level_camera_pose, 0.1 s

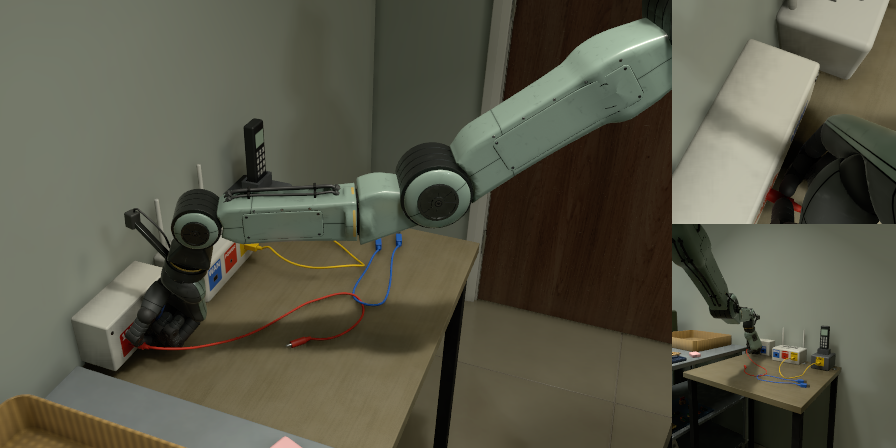R -316 794 887, -56 67 -49, 23 69 69, 0, tips 23 43 129, 25 67 131, 8 54 75, -13 52 67. Base. Camera 1608, 0 53 85, 100 0 0
R421698472444567451523569569000t500500500i500500500m500500500r500500500 B500500500

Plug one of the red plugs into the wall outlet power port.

R419698472443567452522569569000t505523486i505480486
